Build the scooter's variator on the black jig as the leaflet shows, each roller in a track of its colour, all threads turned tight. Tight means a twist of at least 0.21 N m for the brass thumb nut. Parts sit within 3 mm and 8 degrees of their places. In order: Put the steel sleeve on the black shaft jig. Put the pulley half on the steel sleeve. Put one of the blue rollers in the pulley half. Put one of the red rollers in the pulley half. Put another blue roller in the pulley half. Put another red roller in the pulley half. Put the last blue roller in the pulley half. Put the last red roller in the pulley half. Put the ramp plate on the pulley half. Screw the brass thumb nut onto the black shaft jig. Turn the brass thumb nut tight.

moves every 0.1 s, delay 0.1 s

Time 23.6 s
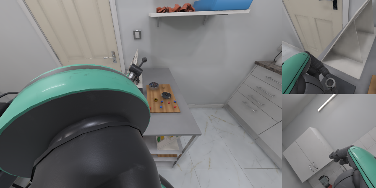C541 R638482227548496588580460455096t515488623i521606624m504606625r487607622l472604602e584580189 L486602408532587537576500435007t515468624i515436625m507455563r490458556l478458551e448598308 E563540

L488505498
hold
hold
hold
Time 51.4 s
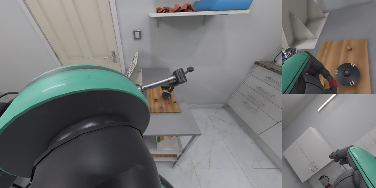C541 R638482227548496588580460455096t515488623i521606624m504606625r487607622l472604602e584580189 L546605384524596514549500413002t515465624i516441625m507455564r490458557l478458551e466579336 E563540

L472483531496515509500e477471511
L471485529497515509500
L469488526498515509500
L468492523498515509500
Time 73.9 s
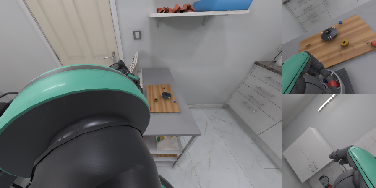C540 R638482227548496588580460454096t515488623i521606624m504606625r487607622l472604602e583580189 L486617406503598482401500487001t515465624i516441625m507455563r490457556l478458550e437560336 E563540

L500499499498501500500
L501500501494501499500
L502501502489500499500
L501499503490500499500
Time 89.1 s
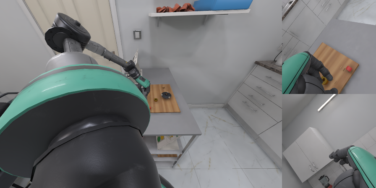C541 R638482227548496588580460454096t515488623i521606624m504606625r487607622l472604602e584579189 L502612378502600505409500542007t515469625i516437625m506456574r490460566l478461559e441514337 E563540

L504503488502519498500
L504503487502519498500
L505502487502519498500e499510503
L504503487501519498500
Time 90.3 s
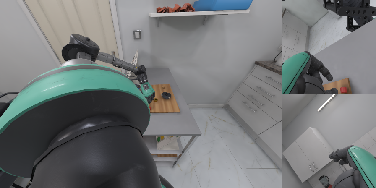C541 R638482227548496588580460454096t515488623i521606624m504606625r487607622l472604602e584580189 L508619366517598505471500596007t515469625i516437625m506456574r490460566l478461559e444528342 E563540

L502512500500518498500
L502510500500515498500
L502507500500511498500
L501504500500506499500
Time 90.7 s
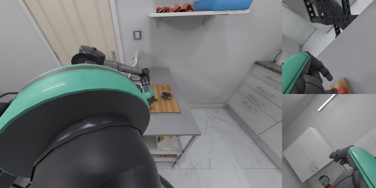C541 R638482227548496588580460454096t515488623i521606624m504606625r487607622l472604602e584580189 L509624366521598500497500600007t515469625i516437625m506456574r490460566l478461559e447537344 E563540

L500502500
hold
hold
hold
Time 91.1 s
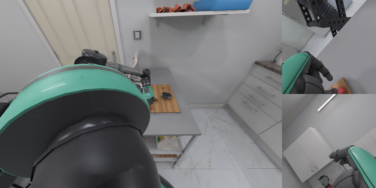C541 R638482227548496588580460454096t515488623i521606624m504606625r487607622l472604602e584580189 L509625366522598499502500600007t515469625i516437625m506456574r490460566l478461559e448540345 E563540

L504508501t500503500i499497500
L506517503
L506521503
L503519502
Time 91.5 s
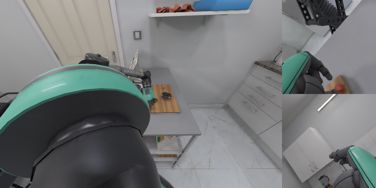C541 R638482227548496588580460454096t515488623i521606624m504606625r487607622l472604602e584580189 L511630367522598499502501600011t515471625i515435625m506456574r490460566l478461559e449543345 E563540

L501512500
hold
hold
hold
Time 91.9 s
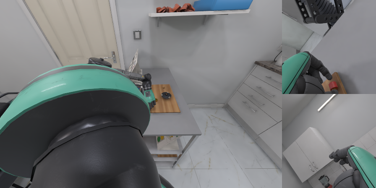C541 R638482227548496588580460454096t515488623i521606624m504606625r487607622l472604602e584580189 L512634367522598499502500600011t515472625i515435625m506456574r490460566l478461559e451548345 E563540

Lt500495500i500503500
Lt500493500i500505500
hold
Lt500494500i501505500
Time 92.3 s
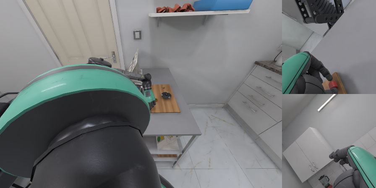C541 R638482227548496588580460454096t515488623i521606624m504606625r487607622l472604602e584580189 L512634367522598499502500600005t515467625i515438626m506456574r490460566l478461559e451548345 E563540

Li501506500
Lt501496499i501504499
Lt501492497i501508497m500500498r500499498l501500498
Lt502487495i502511495m500500497r500500497
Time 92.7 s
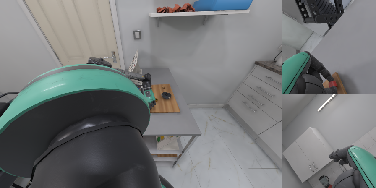C541 R638482227548496588580460454096t515488623i521606624m504606625r487607622l472604602e584580189 L512634367522598499502500600002t515466625i516440626m506456574r490460566l478461559e451548345 E563540

L500499500t501488496m500500497r500500497l501500497
L500490500t501487496i502512496m500500497r500500497
L500479501t501488496m500500497r500500497l501500498
L500464501501501500500m500500497r500500497l500500498
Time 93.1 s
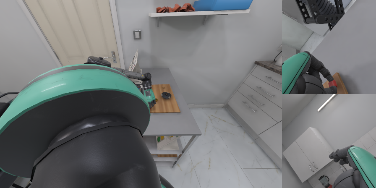C541 R638482227548496588580460454096t515488623i521606624m504606625r487607622l472604602e583580189 L512631367522598499502500600001t515464624i516440625m506456570r490460562l479460556e450547345 E563540

L499455503500503501500
L498459507500509502500m500500497r500499497l500500498
L496471511500516503500
L495483513500519503500m500500497r500499498l500499498
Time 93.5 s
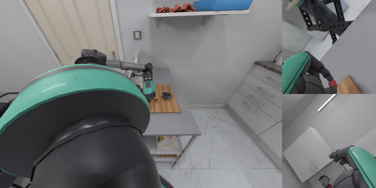C541 R638482227548496588580460454096t515488623i521606624m504606625r487607622l472604602e584580189 L511615369520598498511499599001t515464624i516440625m507456567r490460559l479460554e448539345 E563540

L495491514500519503500
L495494513500519504500m500499497r500499498l500499498
L495494513501519504500
L496495512501519503500
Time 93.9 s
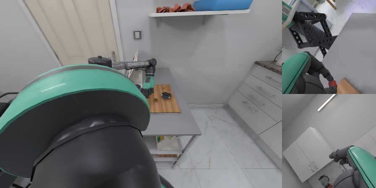C541 R638482227548496588580460454096t515488623i521606624m504606625r487607622l472604602e584580189 L508611374515599494538500592001t515464624i516440625m507455563r490459557l478459552e453546346 E563540

L496495511501518503500t502488496r499498499l500499500e513505502
L496495510502517503500e511493504
L496494511502516503500e510486504
L496494512502516502500e508484503
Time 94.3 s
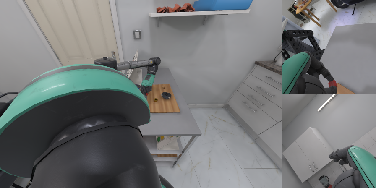C541 R638482227548496588580460454096t515488623i521606624m504606625r487607622l472604602e584580189 L506608379509599493560500580001t515464624i516440625m507455563r490457556l478458551e459548347 E563540

L495493512502517502500e509484504
L494493513503519503500e506485502
L494493513503519503500e505488502
L494493512503519502500e501491501
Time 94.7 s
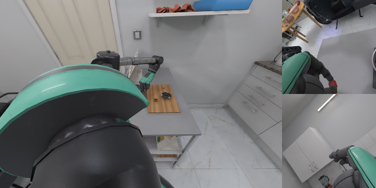C541 R638482227548496588580460454096t515488623i521606624m504606625r487607622l472604602e583580189 L503606385504600494579500561001t515464624i516440625m507455563r490457556l478458551e462542349 E563540

L494494512503519502500
L494495513503519502500
L494497513503519502500
L494498513503519501500
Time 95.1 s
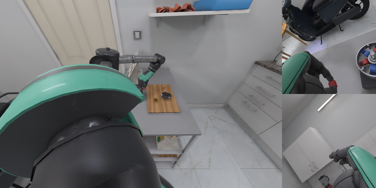C541 R638482227548496588580460454096t515488623i521606624m504606625r487607622l472604602e584579189 L501604390501600498593500537001t515464624i516440625m507455563r490457556l478458551e462539349 E563540

L494499513503519501500
L493500513503519501500
L493501513503519500500
L493501513503519500500
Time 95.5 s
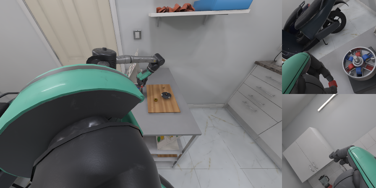C541 R638482227548496588580460454096t515488623i521606624m504606625r487607622l472604602e584579189 L498604396499600502600500510001t515464624i516440625m507455563r490457556l478458551e459539348 E563540

L493501513504519500500
L493502513504519500500
L493502513503519499500
L493502514503519499500
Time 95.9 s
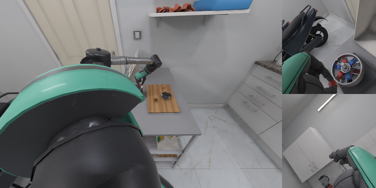C541 R638482227548496588580460454096t515488623i521606624m504606625r487607622l472604602e584579189 L495605402501600507598500481001t515464624i516440625m507455563r490457556l478458551e453539347 E563540

L492502514503519499500
L492502513503519499500
L493502513503519498500
L493502513503519498500
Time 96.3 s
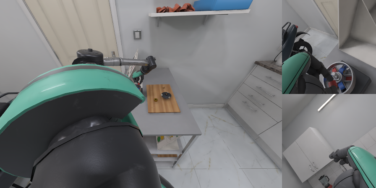C541 R638482227548496588580460454096t515488623i521606624m504606625r487607622l472604602e584579189 L492605408505599510589500455001t515464624i516440625m507455563r490457556l478458551e446539344 E563540

L493503513503519498500
L494504512503519498500
L494505510502518497500
L496506507502516497500
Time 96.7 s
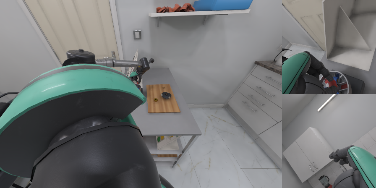C541 R638482227548496588580460454096t515488623i521606624m504606625r487607622l472604602e584579189 L490607413510599512573501432001t515464624i516440625m507455563r490457556l478458551e439538340 E563540

L498506504502512498500e488502493
L500505501501508499500
L500502500500504499500
hold
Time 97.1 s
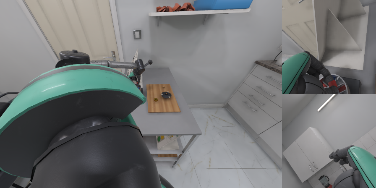C541 R638481227548496588580460454096t515488623i521606624m504606625r487607622l472604602e584579189 L489609415515598512561500421001t515464624i516440625m507455563r490457556l478458551e434538338 E563540

L500500500t503488496
hold
L500502500
L500507500
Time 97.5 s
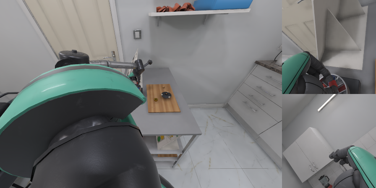C541 R638482227548496588580460454096t515488623i521606624m504606625r487607622l472604602e584579189 L489609415515598512561500421001t516464624i516440625m507455563r490457556l478458551e434537337 E563540

L501513500500499500500
L501517500
L500517500
L499514500
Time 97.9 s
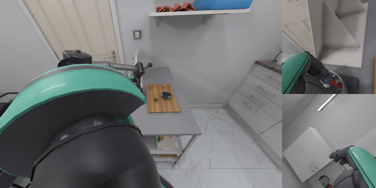C541 R638482227548496588580460454096t515488623i521606624m504606625r487607622l472604602e584579189 L490615415515598511562500421001t516464624i516440625m507455563r490457556l478458551e436538338 E563540

L500510499
hold
hold
hold
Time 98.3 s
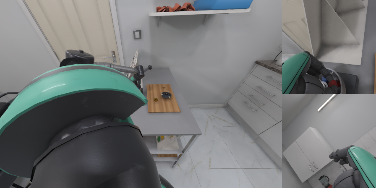C541 R638482227548496588580460454096t515488623i521606624m504606625r487607622l472604602e584579189 L490618415515598512562500421001t516464624i516440625m507455563r490457556l478458551e437538339 E563540

Lt501493498i501508498
Lt500498500i500502500
Lt500501500i500499500
Lt500501500
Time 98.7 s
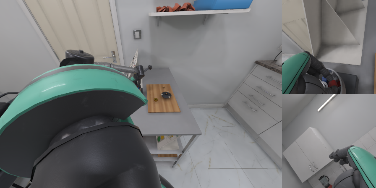C541 R638482227548496588580460454096t515488623i521606624m504606625r487607622l472604602e584579189 L490618415515598512562500421003t516465625i516439626m507455563r490457556l478458551e437538339 E563540

Lt500502499i500498499
hold
hold
hold
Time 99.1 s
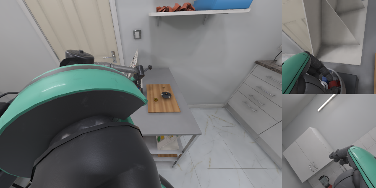C541 R638482227548496588580460454096t515488623i521606624m504606625r487607622l472604602e584579189 L490618415515598512562500421005t516467624i516437625m507455563r490457556l478458551e437538339 E563540

hold
Li500499501
L500498500
L500492500
L500485500
L500478500
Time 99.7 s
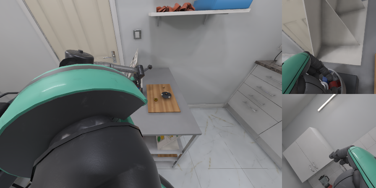C541 R638482227548496588580460454096t515488623i521606624m504606625r487607622l472604602e584579189 L490617415515598512562500421006t516467624i516436626m507455563r490457556l478458551e436538339 E563540

L500475500t500502501i500501500m500500502r500501502l500501501
L500478500m500503504r501504503l501502505
L500485500t499501500i499501499m500500505r500501505l500501503
L501493500m500500504r500501503l501502503
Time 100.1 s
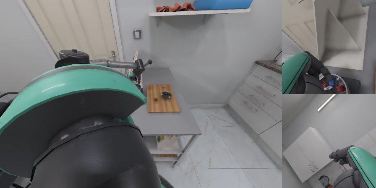C541 R638482227548496588580460454096t515488623i521606624m504606625r487607622l472604602e584579189 L489607415515598512562500421007t516469624i516437626m507456564r490458557l478459553e434537337 E563540

L500498500m499498505r500499505l501502503
Lm500500506
Lr500499503
Lt500501501i500500501m500500501r500501501l500500501
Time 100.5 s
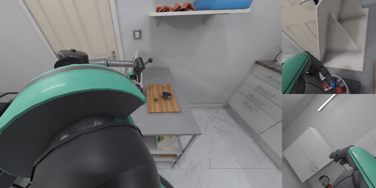C541 R638482227548496588580460454096t515488623i521606624m504606625r487607622l472604602e584579189 L490606415515598512562500421007t515468624i515437625m506456571r490459563l479462557e434537337 E563540

Lt499507502i499492502
Lt500521503i499477503r500501501l500499501
Lt500534500i499466499m500500501
Lt501535497i501468496r500500502l500499501
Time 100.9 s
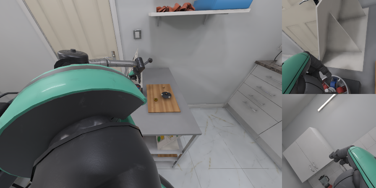C541 R638482227548496588580460454096t515488623i521606624m504606625r487607622l472604602e584579189 L490606415515598512562500421029t515482627i514420629m506456572r490460565l479461558e434537337 E563540

Lt500524496i501481496
Li501489497m500501501
Lt500504499
hold
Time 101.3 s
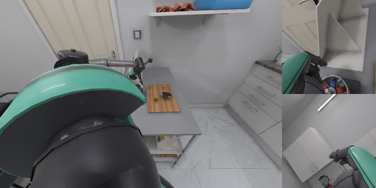C541 R638482227548496588580460454096t515488623i521606624m504606625r487607622l472604602e584579189 L490606415515598512562500421071t515512623i515395624m506457574r490460566l478461559e434537337 E563540

L502499500t500497501i500504501
L507495500500502500500t500491502i500509502
L513492500500505500500t500487501i500511501
L518491500500507501500t500488500i500513496
L518493500499507502500t500491497i500511492
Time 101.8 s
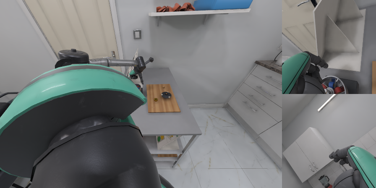C541 R638482227548496588580460454096t515488623i521606624m504606625r487607622l472604602e584579189 L492604415516598511559500419058t515504625i515404626m506457574r490460566l478461559e434537338 E563540

L511496500499505501500t500492492i500511486
Lt501488484i501511486
Lt501490485i501510490
Lt501490490i501503496
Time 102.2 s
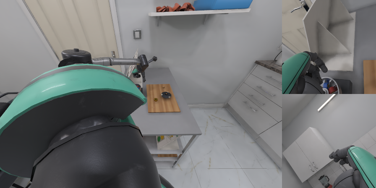C541 R638482227548496588580460454096t515488623i521606624m504606625r487607622l472604602e584579189 L497602415515598509553500415036t516489617i516421612m506457574r490460566l478461559e436537339 E563540

Lt500496496i500503499
L502499500t500497499i500503500
L505497501501502501500t500500499i500501500
L512494504502505502500t500497499i500503499m500500499r500500499l501500499
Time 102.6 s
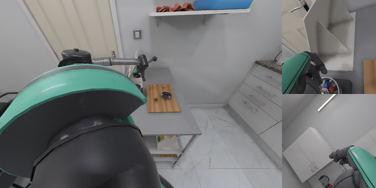C541 R638482227548496588580460454096t515488623i521606624m504606625r487607622l472604602e584579189 L497602415515598509553500415024t516481607i516427607m506457574r490460566l478461559e436537339 E563540

L519491505503509504500t500498500i500501500m500500501r499500500l501500500
L528488506503512505500t499500500m500500501
L536488505504514505500t500502501l500500501
L543489503504517505500t501500500
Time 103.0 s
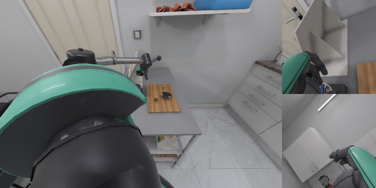C541 R638482227548496588580460454096t515488623i521606624m504606625r487607622l472604602e584579189 L505598417511599511542506410021t516479606i517428607m506457574r490460566l479461559e440537341 E563540

L549492499503519506500t501496499i501503499m500500499r501500499l500500499
L554498495503520506500t500499500i500500501r501500500l501500500
Re499500500 L555504490502520505500t500499500i500499500m500499500e528511509
L553510486500520504500l500500501e526518506
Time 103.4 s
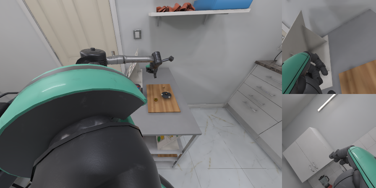C541 R638482227548496588580460454096t515488623i521606624m504606625r487607622l472604602e584579189 L525595417506599514516513402019t517478606i517430607m506457574r490460566l479461559e451538346 E563540

L551519482499521504500e525527504
L545524481498519503500e523531501
L534526483497515502500m500501500e518531498
L524529484496513501500e513532495
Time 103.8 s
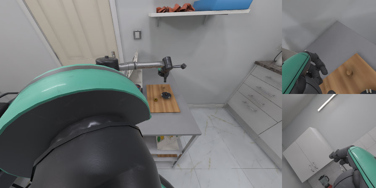C541 R638482227548496588580460454096t515488623i521606624m504606625r487607622l472604602e583580189 L546602410503599512487512402021t517478606i517428607m506456574r490460566l479461560e462549348 E563540

L515532486496511501500e507532492
L507532489496508501500i500501500e504530491
L500531491496505501500e502528490
L495528493497504501500e499524490
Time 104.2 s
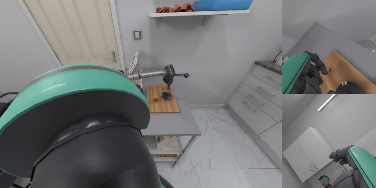C541 R638482227548496588580460454096t515488623i521606624m504606625r487607622l472604602e584580189 L553615404502600505471506404020t517478606i517428607m506457574r490460566l479461560e466562345 E563540

L493524495497503501500e498519490
L492519496498502501500e498515492
L494512497498500501500e498510495
L497506499e499505498
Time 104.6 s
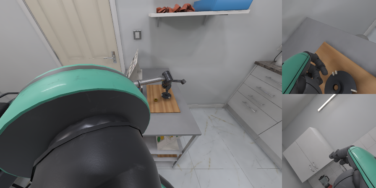C541 R638482227548496588580460454096t515488623i521606624m504606625r487607622l472604602e583580189 L551626402501600501467501406020t517478606i517429607m506457574r490460566l479461560e465571341 E563540

Le500502499
hold
hold
hold
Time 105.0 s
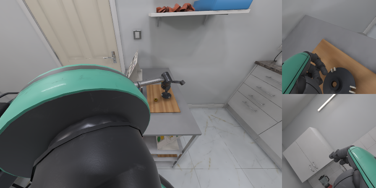C541 R638482227548496588580460454096t515488623i521606624m504606625r487607622l472604602e584579189 L550627402500600500467500406020t517478606i517429607m506457574r490460566l479461560e465572340 E563540

L500500500
L500503500
L500505500
L500506500
L500505500
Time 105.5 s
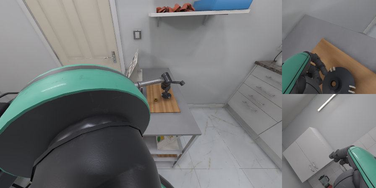C541 R638482227548496588580460454096t515488623i521606624m504606625r487607622l472604602e584579189 L550629402500600500467500406020t517478606i517429607m506457574r490460566l479461560e465573340 E563540

L500505500
L500506500
L500506500
L500506500
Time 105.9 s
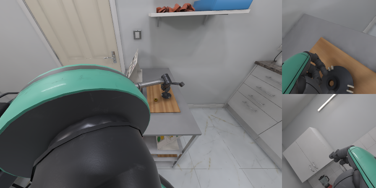C541 R638482227548496588580460454096t515488623i521606624m504606625r487607622l472604602e584579189 L550631402500600500467500406020t517478606i517429607m506457574r490460566l479461560e466574340 E563540

L500505500
L500505500
L500505500
L500504500
